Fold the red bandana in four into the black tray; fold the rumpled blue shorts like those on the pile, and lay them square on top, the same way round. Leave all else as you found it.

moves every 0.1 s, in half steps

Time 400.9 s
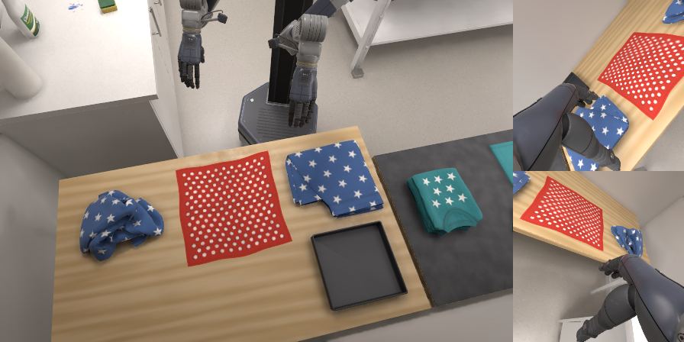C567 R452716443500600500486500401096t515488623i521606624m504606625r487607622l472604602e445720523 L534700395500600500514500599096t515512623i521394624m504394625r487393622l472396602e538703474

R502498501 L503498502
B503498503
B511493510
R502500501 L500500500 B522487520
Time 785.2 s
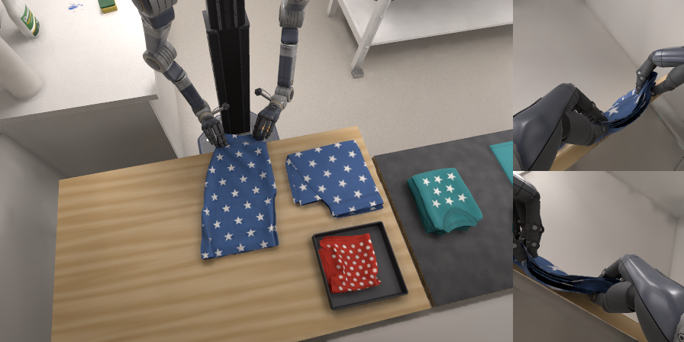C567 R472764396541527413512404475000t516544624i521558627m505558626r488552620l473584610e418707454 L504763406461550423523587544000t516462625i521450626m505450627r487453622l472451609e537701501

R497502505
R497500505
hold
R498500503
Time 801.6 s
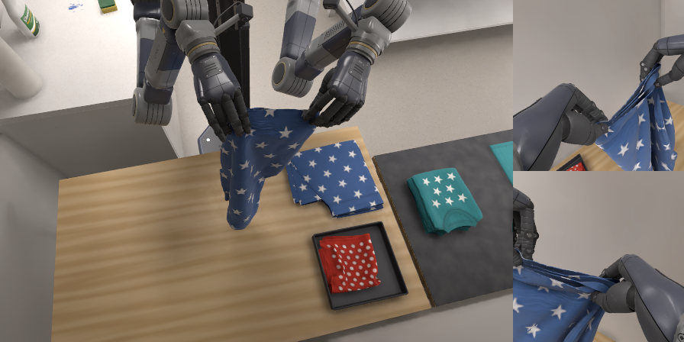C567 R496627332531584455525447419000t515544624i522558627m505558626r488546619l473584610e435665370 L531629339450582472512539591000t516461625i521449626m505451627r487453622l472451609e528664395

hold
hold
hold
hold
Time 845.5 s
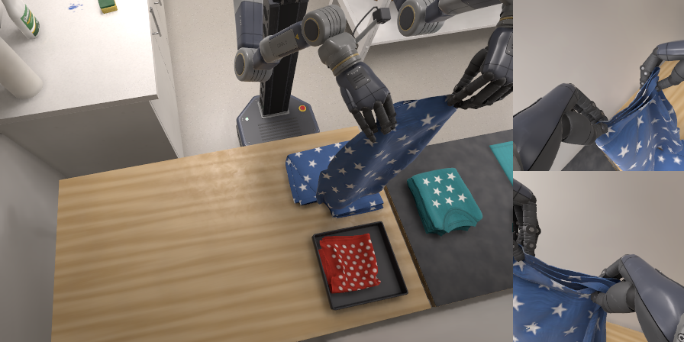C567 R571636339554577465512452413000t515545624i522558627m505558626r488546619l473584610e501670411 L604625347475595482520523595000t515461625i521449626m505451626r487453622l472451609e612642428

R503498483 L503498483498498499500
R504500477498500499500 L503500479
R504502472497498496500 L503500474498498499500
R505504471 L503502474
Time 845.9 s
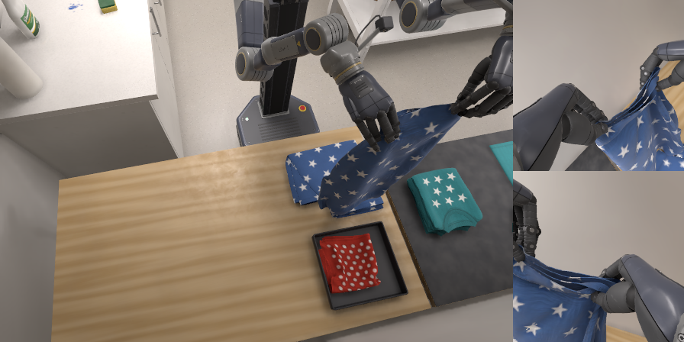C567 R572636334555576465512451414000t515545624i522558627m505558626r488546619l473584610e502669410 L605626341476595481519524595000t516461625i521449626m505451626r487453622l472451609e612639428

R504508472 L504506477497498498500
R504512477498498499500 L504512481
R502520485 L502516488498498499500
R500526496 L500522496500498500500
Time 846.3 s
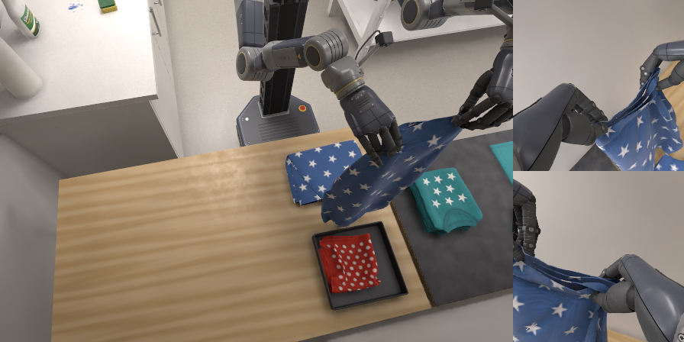C567 R573640328556575465513451414000t515545624i522558627m505558626r488546619l473584610e502669410 L606629336477595480518525595000t516461625i521449626m505451626r487453622l472451609e612637428

R501530503500500500500 L501530503
R499530506 L501532507
R499528506502500501500 L500532509502500501500
R500528509 L500530509
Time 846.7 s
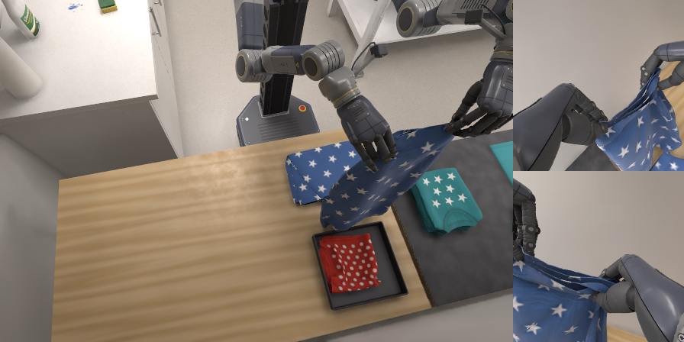C567 R573647328556576466513451414000t515545624i522558627m505558626r488546619l473584610e502673413 L606636336476595481517524596000t516461625i521449626m505451626r487453622l472451609e612644428

R499528511501498503500 L499530511501498503500
R498526515 L498530515501498503500
R496524519501500503500 L498528520502500501500
R496522523 L498526524503500502500
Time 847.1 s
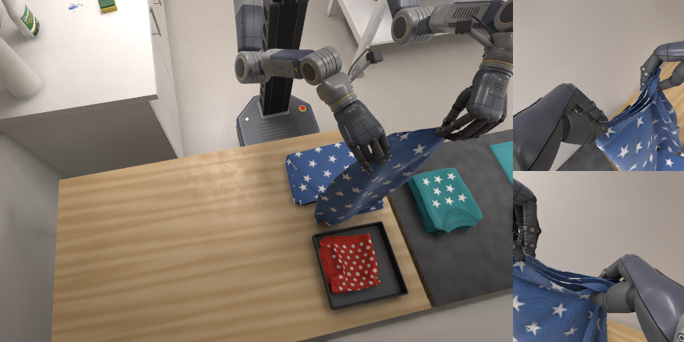C567 R573653330554577467515452413000t515545624i522558627m505558626r488546619l473584610e501677415 L606643339475595481516523596000t516461625i521449626m505451626r487453622l472451609e612651430

R497520526501500503500 L499524527503500504500
R496518528503498504500 L498520529
R496514528 L498518529501500503500
R497514530501500503500e491510509 L497518530
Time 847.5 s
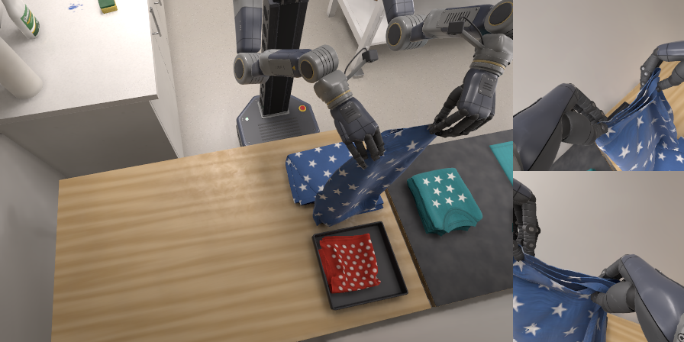C567 R572658336553578468516454413000t515545624i522558627m505558626r488546619l473584610e500681418 L606648344473595482515522596000t516461625i521449626m505451626r487453622l472451609e611659432

R496512532501500503500 L498516533503500504500
R496510532501498503500 L498514533
R496510532503498504500 L498512533501498503500
R497506530 L498510529501498503500
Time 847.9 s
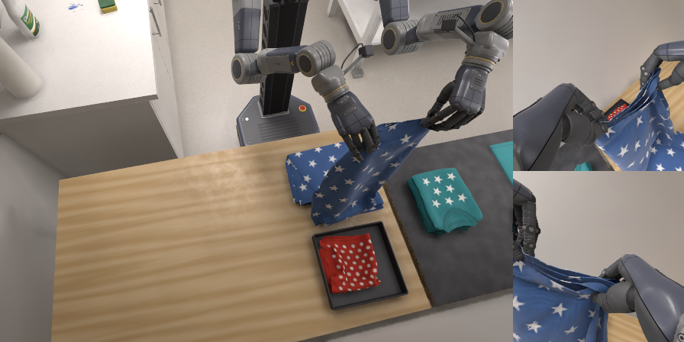C567 R572661342551580469518455413000t515545624i522558627m505558626r488546619l473584610e498685421 L605651351471594483514522597000t516461625i521449626m505451626r487453622l472451609e611666434

R497504526501500503500 L497506526501500503500
R496502519 L498504520
R498500512 L499502513502500501500
L498500508
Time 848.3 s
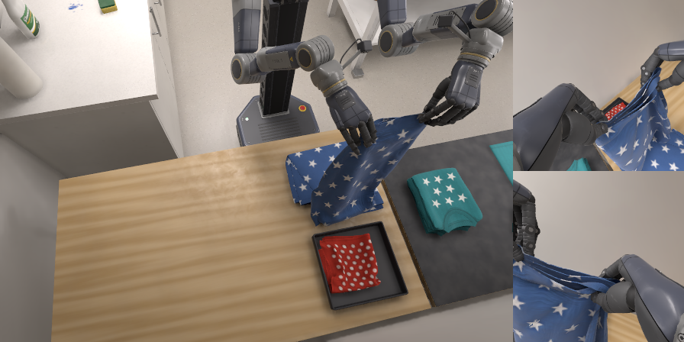C567 R571661346550581469518455412000t515545624i522558627m505558626r488546619l473584610e497686422 L605653355469594483513521597000t516461625i521449626m505451626r487453622l472451609e611669436

R500498504
hold
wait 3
L501496503
hold
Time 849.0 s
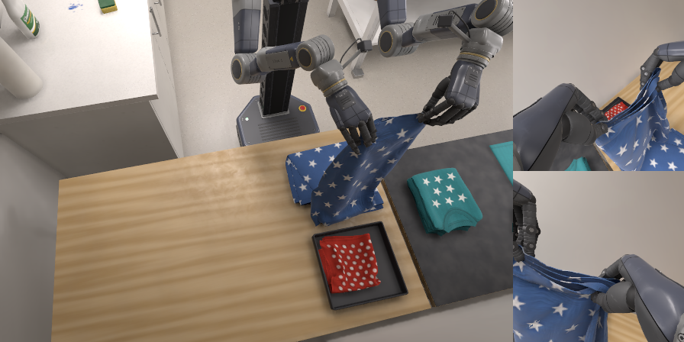C567 R571662346550581470518456412000t515545624i522558627m505558626r488546619l473584610e497686422 L605653355469594484513521597000t516461625i521449626m505451626r487453622l472451609e611669436

hold
R498498503 L499498502
hold
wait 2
R499500506 L498498508
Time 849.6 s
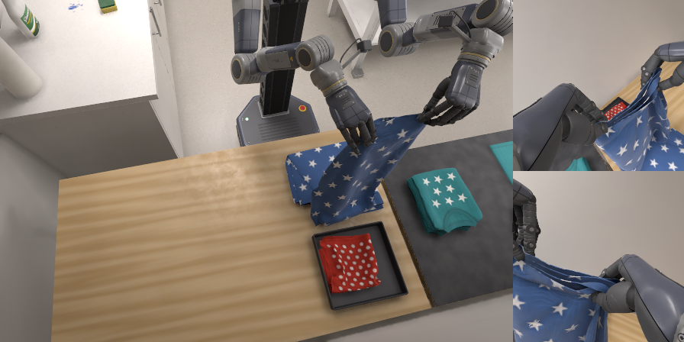C567 R571662346550581469518456412000t515545624i522558627m505558626r488546619l473584610e497687422 L605653355469594484513521597000t516461625i521449626m505451626r487453622l472451609e611669436

R498502512502498501500 L498500515
R496504519 L497504521501498498500
R496506523503496499500 L496506528503496499500
R497508530503496499500 L493506533503496499500
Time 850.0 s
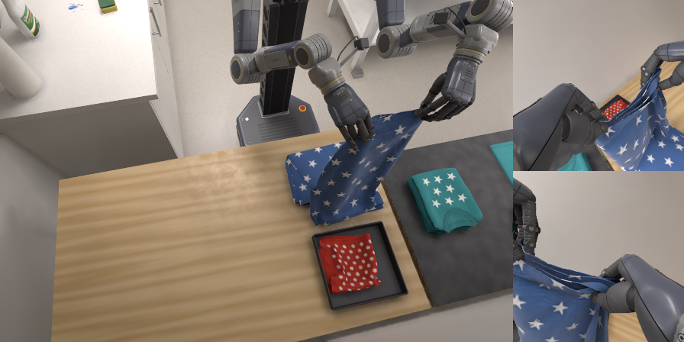C567 R571663350551581472520457412000t515545624i522558627m505558626r488546619l473584610e497688424 L604654359470594484512520597000t516461625i521449626m505451626r487453622l472451609e610672437

R495508534503496499500 L493506537504496497500
R497510535503494499500 L494508540504496497500
R497512535504494497500 L495508541504496500500
R495512534505496498500 L494508540504496500500
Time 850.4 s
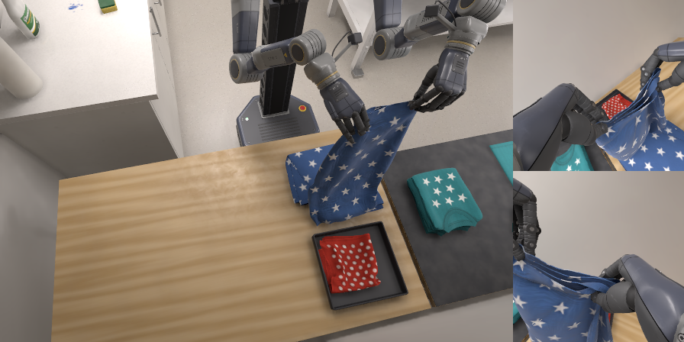C567 R570666357553581476523459412000t515545624i522558627m505558626r488546619l473584610e495692428 L603656367471595486509517598000t516461625i521449626m505451626r487453622l472451609e609676440

R495510534504496500500 L494508540504496497500
R497510535503494499500 L494508540504496497500
R497512535503494499500 L495508538504496497500
R496510532503496499500 L495506534504496497500
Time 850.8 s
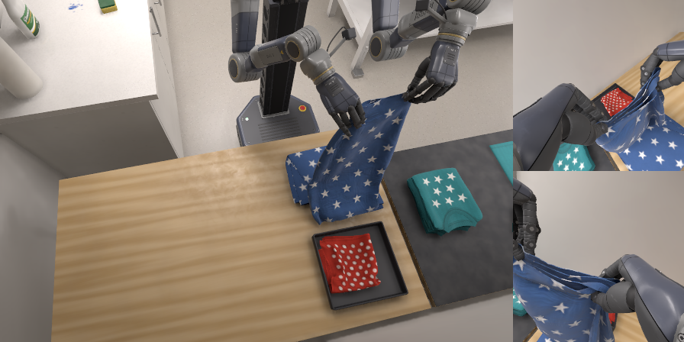C567 R569668363554582479526461412000t515545624i522558627m505558626r488546619l473584610e494695432 L602658374473595487506515599000t516461625i521449626m505451626r487453622l472451609e609680443

R496508528503496499500 L495504529503496499500
R496504519 L496504523503498499500
R498502512503498499500 L498502515
L498500508
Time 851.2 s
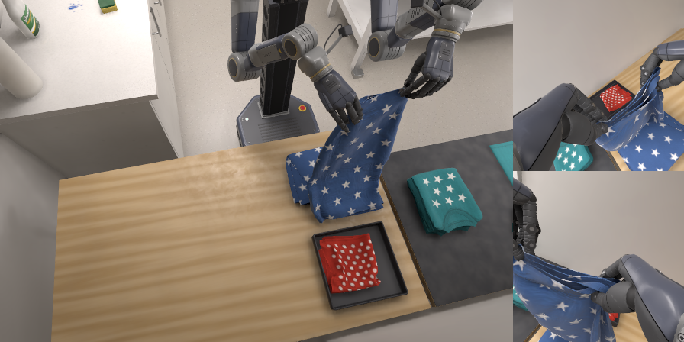C567 R569670368555582482527463411000t515545624i522558627m505558626r488546619l473584610e494697434 L601660379474596488504513599000t516461625i521449626m505451626r487453622l472451609e608682444

L500498504
hold
L501496503500498500500
R500498504
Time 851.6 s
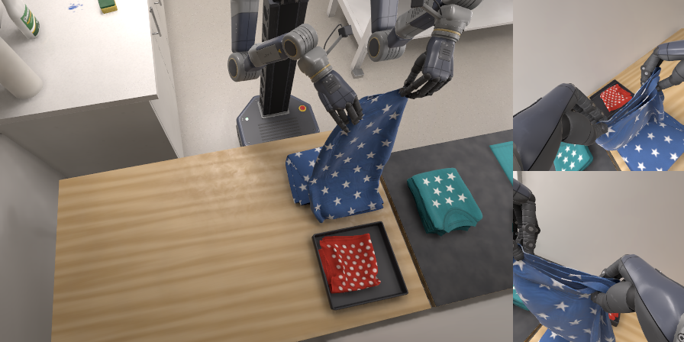C567 R569670368555582483527463411000t515545624i522558627m505558626r488546619l473584610e494697434 L601660379474596488503513599000t516461625i521449626m505451626r487453622l472451609e608682444

L498498503500500500500
hold
hold
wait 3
R499496497 L501494498
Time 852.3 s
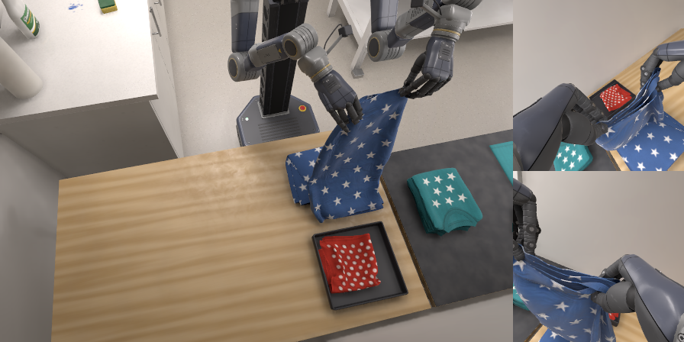C567 R569670368555582483527463411000t515545624i522558627m505558626r488546619l473584610e494697434 L601660379474596489504513599000t516461625i521449626m505451626r487453622l472451609e608682444

R500492491 L502492492
R503488483 L504488484
R506484478498500499500 L506484478
R506478473498502499500 L506478473498500499500
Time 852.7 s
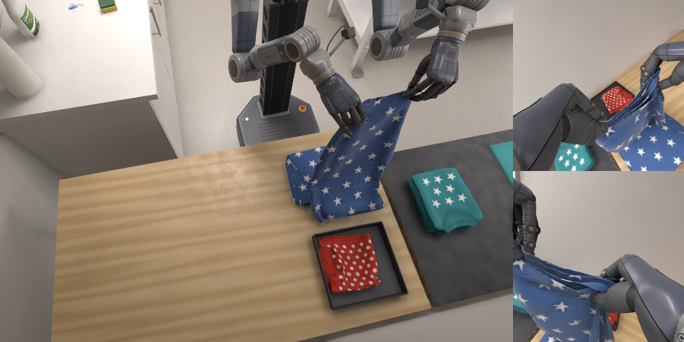C567 R570667363555582482527462411000t515545624i522558627m505558626r488546619l473584610e494695431 L602657375474596489504513599000t516461625i521449626m505451626r487453622l472451609e609679442

R506476469498502499500 L506476469498502499500
R507474467498502499500 L505474466498502499500
R504474468498502499500 L505472466498502499500
R503472470497504498500e501474473 L504472468498502499500
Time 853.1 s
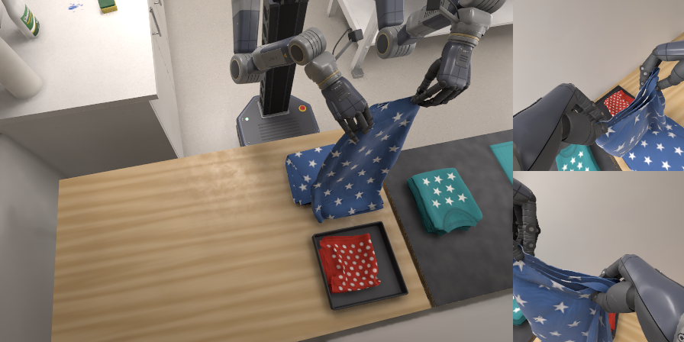C567 R571662355555581480525462411000t515545624i522558627m505558626r488546619l473584610e496689425 L604652367474596489506513599000t516461625i521449626m505451626r487453622l472451609e610673438

R503472470 L503470470499504497500
R501472473499504497500 L503468470497504496500
R502470476499504497500 L502468471497504496500
R500468479497506496500 L501466473499504497500
